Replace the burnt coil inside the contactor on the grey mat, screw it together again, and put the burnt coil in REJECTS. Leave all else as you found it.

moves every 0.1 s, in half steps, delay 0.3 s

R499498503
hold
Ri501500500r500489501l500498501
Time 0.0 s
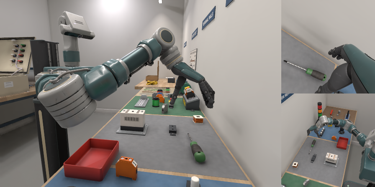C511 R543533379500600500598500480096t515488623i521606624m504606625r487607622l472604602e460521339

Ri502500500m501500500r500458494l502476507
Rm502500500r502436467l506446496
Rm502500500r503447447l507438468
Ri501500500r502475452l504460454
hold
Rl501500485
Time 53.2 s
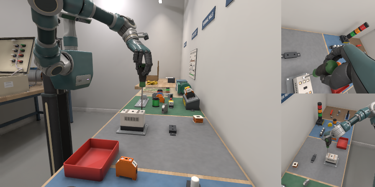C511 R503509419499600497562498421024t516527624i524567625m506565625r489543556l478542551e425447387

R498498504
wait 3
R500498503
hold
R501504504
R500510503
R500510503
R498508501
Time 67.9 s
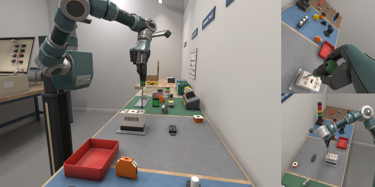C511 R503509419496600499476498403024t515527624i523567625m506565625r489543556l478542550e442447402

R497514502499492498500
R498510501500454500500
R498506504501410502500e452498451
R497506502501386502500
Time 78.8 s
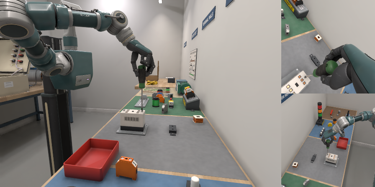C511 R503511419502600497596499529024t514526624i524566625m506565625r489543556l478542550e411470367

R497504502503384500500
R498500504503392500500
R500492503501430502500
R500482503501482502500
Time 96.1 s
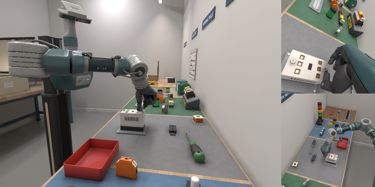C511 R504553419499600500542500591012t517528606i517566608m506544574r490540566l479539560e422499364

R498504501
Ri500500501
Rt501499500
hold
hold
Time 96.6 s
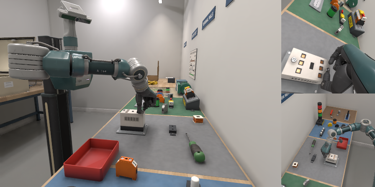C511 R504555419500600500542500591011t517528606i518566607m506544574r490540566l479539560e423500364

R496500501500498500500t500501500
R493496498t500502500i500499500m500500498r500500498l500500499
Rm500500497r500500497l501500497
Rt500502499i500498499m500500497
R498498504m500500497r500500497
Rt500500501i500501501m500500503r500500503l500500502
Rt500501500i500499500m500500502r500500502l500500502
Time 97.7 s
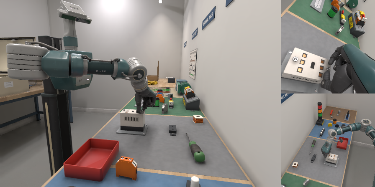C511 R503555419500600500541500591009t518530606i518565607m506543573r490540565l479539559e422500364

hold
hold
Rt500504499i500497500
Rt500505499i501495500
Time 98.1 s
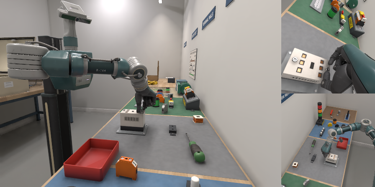C511 R504554419500600500541500591008t518530607i518564608m506543574r490540566l479539560e422500364

R498498501
Rt500503500i501495500
Ri500495500
Ri500495500
Rt500502500i500498500
Rt500499499i500499499
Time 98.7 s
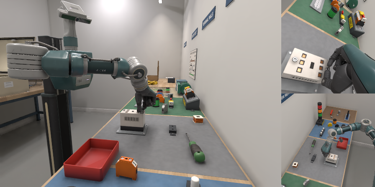C511 R503554419500600500541500591001t518535606i519559608m506543574r490540566l479539560e422500364

Rt501502498i501497498m500500498r500501498l500501498
Rm500500497r500500497l501500497
R498500504499490498500t500503499i501495498m500500497l501500497
R498500504499454498500m500500497r500500497l501500497
R496500505500420500500t500501500i500497499m500500497r500500497
R496500505501404502500t500502499m500500497e572512536
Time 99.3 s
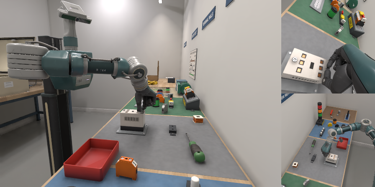C511 R504554419500600500541500591000t518535606i519556608m506543572r490540564l479539558e422500364

R495500504500402500500i501496498m500500497r500501498l500501498
R495500504500402500500t500503498m500500497
R495500504500402500500t500504498i501495497r500501498l500501498e573498550
R495500504500402500500m500501497r499501498l500501498
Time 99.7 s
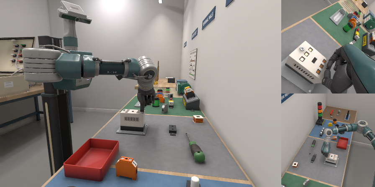C511 R503554419500600500496500600000t518535606i519556608m507543569r490540561l479539555e432502369

R495498504500414500500t501505498r499501498
R497496502498448501500m500501498r499501498
R497492502r500501498l500501499
R497488502i501496498m500501499
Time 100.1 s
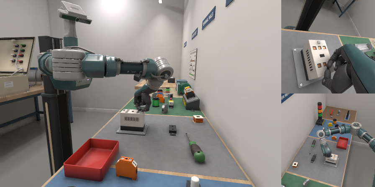C511 R503554420501600500433500574000t517535606i519556608m507544566r490541559l479541553e446502378

R497484502500500500500t500503499i500497499r500501499
R498484501t500502499i500498499m500500501r500500501l500499501
R500482503m500499503r500500502l501499502
R500480503r500499503
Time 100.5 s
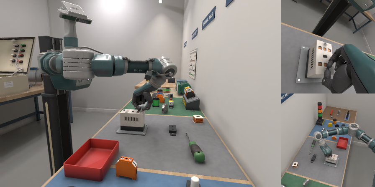C511 R502553420500600500418500557000t518535606i519555608m507545564r490542556l478542551e450502382

R505478504500510500500t500503499i500497499m500499503l501499502e501486502
R522476503500538500500e496486498
R541478504499566498500e494488495
R555488506500580500500r500500501
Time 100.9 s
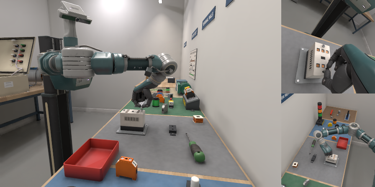C511 R502549420500600500418500557000t518535606i519555608m507544566r490542558l479541553e450500382

R560496507500582500500t501504498
R563504507500582500500i501496498m500500499r500500499
R563510507499582498500t501505497r500501498l500501499e495504494
R560522507499582498500i501495497m500501498l500501498e490504490
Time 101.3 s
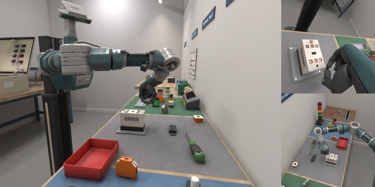C511 R510545420500600500445500584000t517535606i519555608m507544567r490541560l479540554e449498381

R555532506499582498500t500506497i501494497m500501498r500501498e485506486
R548540507499582498500m500501498r500501498l500501498e486508485
R545546506499582498500m500500498e485504486
R540550507499580498500m500500498r499501498
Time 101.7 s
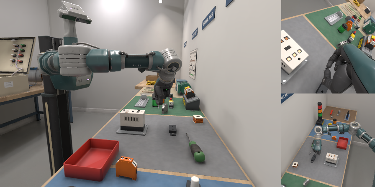C511 R523548421500600500501500600000t518535606i519555608m507544566r490542559l478541553e448499380

R535550506499576498500
R529542505500564497500
R524534505500550497500
R516526505499530498500
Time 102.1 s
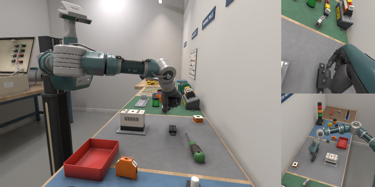C511 R533557422499600500555501583000t517535606i519555609m507545563r490543557l478542551e445499377

R511518504t501505498i501495497
R505510504499504498500t501503499i501497498m500500501r500499501
R501504502m500500503r500499502l501499502
Rr500499503
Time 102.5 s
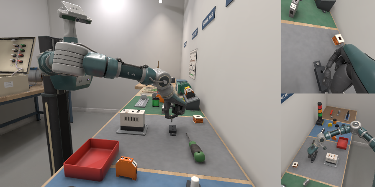C511 R538564422500600500581500558000t518535606i519555609m507545563r489543556l478542551e445498378

Rm500499503l501499502
Rm500499502r500499502l500499502
hold
R497500502
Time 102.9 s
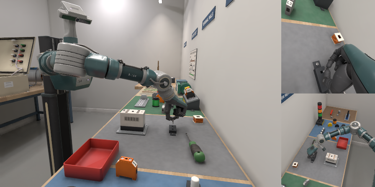C511 R540566422500600500582500557000t518535607i519555608m507545565r490542558l478541553e446499378

R498504501505500504500
R500508500509500506500
R500512500512498506500
R500510500511498504500e505514504
Re502506503
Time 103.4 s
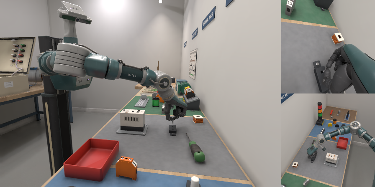C511 R539566422499600501582500557000t518535607i519555608m507544567r490541560l478540554e446499378

hold
R500500503
R498504501
R498506501
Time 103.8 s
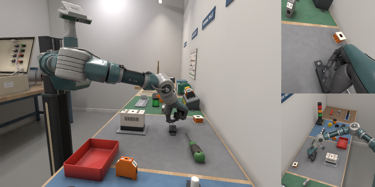C511 R540568422496600508582499557000t518535607i519555608m507544567r490541560l478540554e447502379

R498506501
R500506503
R498508504
R498508504
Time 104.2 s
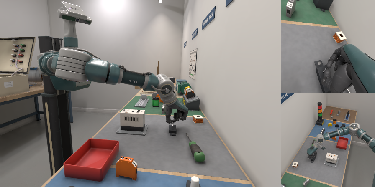C511 R540569422496600508582499557000t518535607i519555608m507544567r490541560l478540554e447503379

R498508501
R498506501
hold
R498502504m500500501l501500500
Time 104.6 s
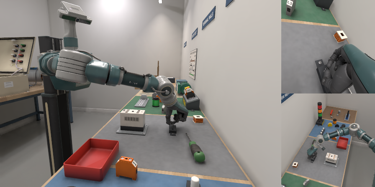C511 R540571422496600508582499557000t518535607i519555608m507544567r490541560l478540554e447504379

R500498503t500504497m500501500
Rt500504498m500501499r500501499l501501499
hold
Rr500501498
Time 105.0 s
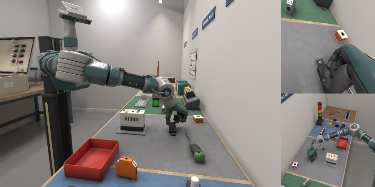C511 R540571422496600508582499557000t518535606i519555608m507544567r490541560l478540554e447504379

hold
hold
R497500502t501503499
Rr500499501
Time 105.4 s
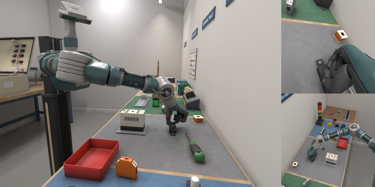C511 R540571422496600508582499557000t518535606i519555608m507545566r490542559l479541554e447504379

R498502501m500499501l500499501
Ri500498499
hold
Rt500504498i500497499
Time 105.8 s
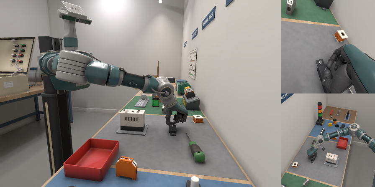C511 R540571422496600508582499557000t518535606i519555608m507545566r490542559l479541553e447504379

Rt500503499i500498499
R498500504t500501500i500499500
Rt500499500i500501500
R497498502t500498500
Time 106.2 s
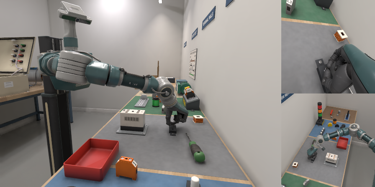C511 R540571422496600508582498557000t518535606i519555608m507544567r490541559l478540554e447504379

R498494501t500497500i500503500
R498484501t500497500i500504500
R494472502t500492502i499510500m500500503r500500502l500500502
R474450502497492500500t500495501m500500505l501499504
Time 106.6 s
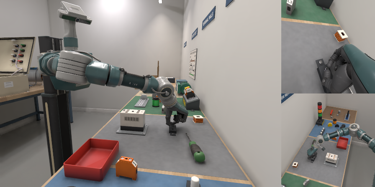C511 R540571422496600508582499557001t518534606i519556608m507544567r490541559l478540554e447504379

R452432503497482500500t500497500m500500506
R435420504496476498500r500500502e460464470
R425424504496474498500r500500502l500500502e450466468
R412436504496474498500r500500502e441472465
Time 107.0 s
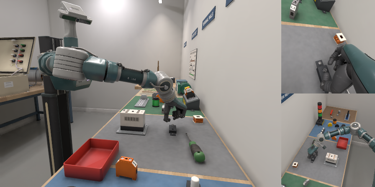C511 R537564422496600507580499560012t518527607i518565608m507543571r490541561l478539557e445502378

R402454504496472498500r500500502e431486462
R394474505498472497500t499500500m500500501r500500502e427496463
R391486505499474498500e427502467
R390494504497474500500r500499501e424506470
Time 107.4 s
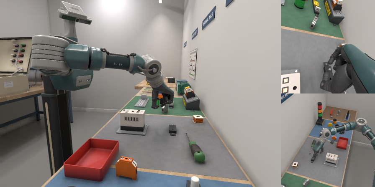C511 R523551422497600504569499572012t518528607i518566608m507544573r490541563l478539559e434494370

R395494504497474500500r500499501e425506474
R411496505499478498500
R428498504499482498500
R447498503
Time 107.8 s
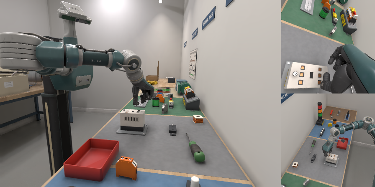C511 R498547422499600501552500585012t517528607i518566608m507544574r490541565l478539559e419494363

R460500503498494501500
R477498503
hold
hold
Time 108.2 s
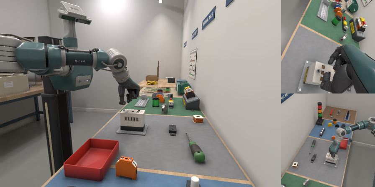C511 R485546422500600500543500590012t517528607i518566608m507544574r490540566l478539559e407495360

R500500503
hold
hold
hold
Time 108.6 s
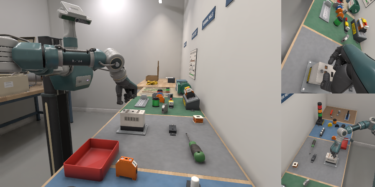C511 R483546422500600499542500591012t517528607i518566608m507544574r490540566l478539559e405496360

R497500502
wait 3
R501510504t501501499i500499499
R501520504502498499500t500504499i500496499m500500498r500500499l501500499
R501522504t500501500i499499500m499500500r500500501l501500500
R501518502t500502499i500497499m500500499r500500499l500500499
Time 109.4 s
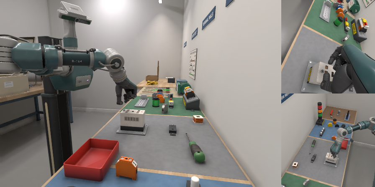C511 R483547422500600500542500591012t517528607i518566608m507544574r490540566l478539559e405496360

R500518503t500500501i500500501m500500501r500500501l500500501
R500520503t500501500i500498500r500500499
R500516503t501503499i501496499m500500498r500500498l500500499
R498510501t501500500i500500499m500500501r500500501l501500500
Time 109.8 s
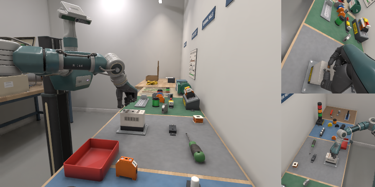C511 R483551423500600500542500591008t517530606i518564607m506543573r490540565l479539559e405497360

Rt500499500i500501500m500500501r500500501
Rl500500501
hold
R500500503
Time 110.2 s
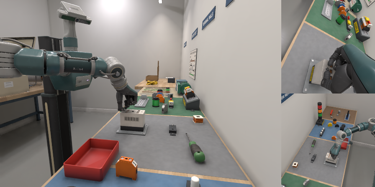C511 R483554423500600500542500591005t518532605i518561607m507543573r490540565l479539559e406498360

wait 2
Rt500502500i500498500
Rt500504500i500495500
hold
Rt500504500i501495500
Ri501495500
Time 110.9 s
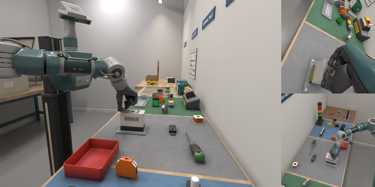C511 R483554423500600500542500591007t518531606i518563608m507543574r490540566l478539560e406498360

Rt500499500i501495500
Rt500497500i500495500
Rt500499499i500499499
Rt500503499i500498498m500500498r500500498l501500498
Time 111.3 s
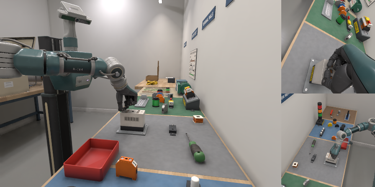C511 R483554423500600500542500591000t518535606i519556608m507543574r490540566l478539560e406498360

R497500500m500500497r500500497l501500497
Rt500504499i500497498m500500497
Ri501495498m500500497r500500497l500500497
R497500502500494500500t501504499m500500497r500500497
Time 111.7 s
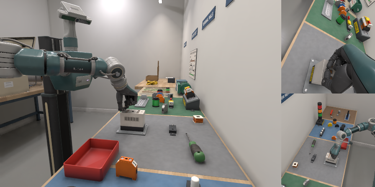C511 R483554423500600500542500591000t518534606i519555607m507543574r490540565l479539559e406498360

R498500504500462500500t501503499m500500497l501501498e526496505
R496500505500426500500m500500497r500500497l501501498
R496500505501404502500t500504498i501494497m500500497l501501498
R495500504501400502500m500500497r500501497l500500498
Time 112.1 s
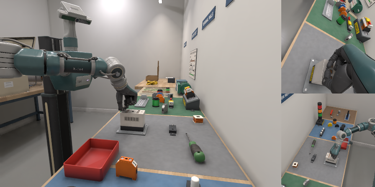C511 R483554423501600500538500592000t518535606i519556608m507544570r490540561l479539555e406498360

R495500504500400500500m500500497l500500498e583504530
R495500504500402500500m500500497l500501498
R495500504500402500500m500501498r499501498e576494538
R495500504500408500500m500501498l500501499
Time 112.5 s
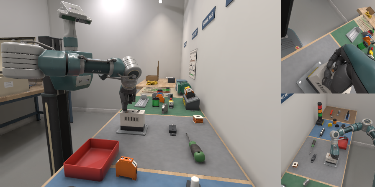C511 R483554423500600501474499596000t518535606i519555608m507544566r490540558l479540553e419499363

R495498504500440500500r499501499
R497494502r500502499
R497490502l500501500
R497484502
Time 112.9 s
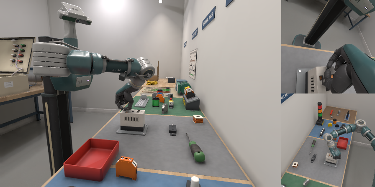C511 R482554423500600501424499565000t517534606i519555608m507544563r490541557l479541551e435499370

R498482504t501504498i501496498
R500482503t501502498i501497498m500500501r500500501l500499501
R500482503t500502499i500498499m500500503r500499502l501499502
R506480501497504500500r500499503
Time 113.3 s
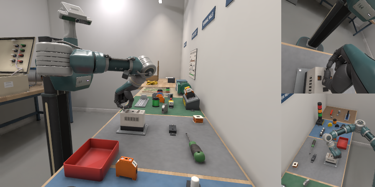C511 R482552423500600501418499557000t517534606i519555608m507545563r490543556l478542551e436498371

R528476497497530500500m500499503l501499502e501486502
R555476493500560500500r500499502e496488498
R579484488500578500500e500496500
R593494487500584500500i501497498m500500501l500500501e505502504
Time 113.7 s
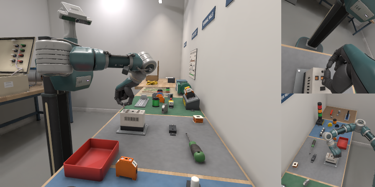C511 R483548423500600500419500559000t517534606i519555608m507545565r490542558l479541553e436497372

R600498487499586498500t501503499e506502505
R600500487499588498500t501503498i501496497m500501500r500501499l500500499e506498505
R598506486499588498500t501504498m500501498r500501498l500501498e509500506
R596514485499588498500t500505497e509502506
